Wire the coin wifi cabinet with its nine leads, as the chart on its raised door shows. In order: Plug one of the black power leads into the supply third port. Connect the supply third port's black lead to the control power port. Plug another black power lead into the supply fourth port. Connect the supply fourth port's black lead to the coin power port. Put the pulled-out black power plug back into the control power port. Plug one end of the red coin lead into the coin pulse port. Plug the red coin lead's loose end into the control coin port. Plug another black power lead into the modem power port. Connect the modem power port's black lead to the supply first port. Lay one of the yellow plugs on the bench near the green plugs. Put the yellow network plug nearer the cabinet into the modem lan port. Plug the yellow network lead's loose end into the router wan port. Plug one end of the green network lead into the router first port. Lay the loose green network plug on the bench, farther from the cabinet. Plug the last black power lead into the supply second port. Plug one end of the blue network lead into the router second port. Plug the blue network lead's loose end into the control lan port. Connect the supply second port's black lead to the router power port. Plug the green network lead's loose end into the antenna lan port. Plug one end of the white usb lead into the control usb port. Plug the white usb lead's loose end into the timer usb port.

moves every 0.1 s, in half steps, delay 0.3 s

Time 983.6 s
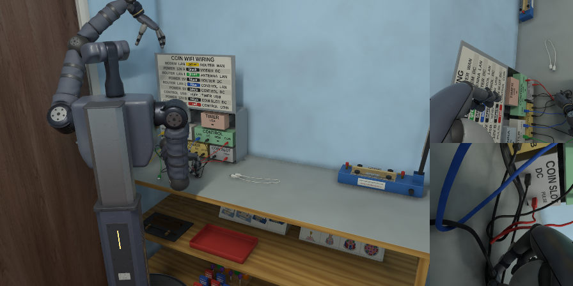C520 R469705691541581458571500570001t515534624i516556625m506544572r491540564l479539558e455681618 L422537692483597515402485485096t515512623i521394624m504394625r487393622l472396602e354534651

R459478477491504492500t501512497m500500497r499500497l500500498
R438490465486504488500e444496491
R437506466486504488500m500500497r500501497l500501498e434494482
R460510479e456496486
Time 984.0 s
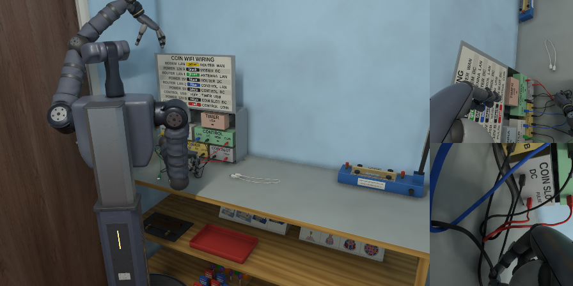C520 R467700689543579456572500570001t515535624i517556625m506544569r491540561l479540555e452680620 L423537692483597515402485485096t515512623i521394624m504394625r487393622l472396602e354534651

R485506493497500497500m500500497r500501498l500501498
hold
hold
Rm500501498r500501499
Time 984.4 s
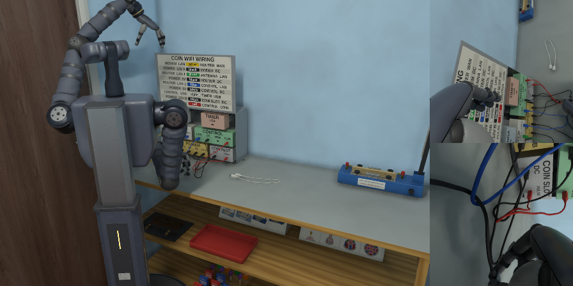C520 R456701683546573450573500568001t515535624i517557625m506544566r490541558l479541553e443680617 L422537692483597515402486485096t515512623i521394624m504394625r487393622l472396602e354534651

Rt501509497i501491497m500501499
Rt500503499i500497499
Rt500499500i500501500m500499501r500499501
Rt500498500i500502500
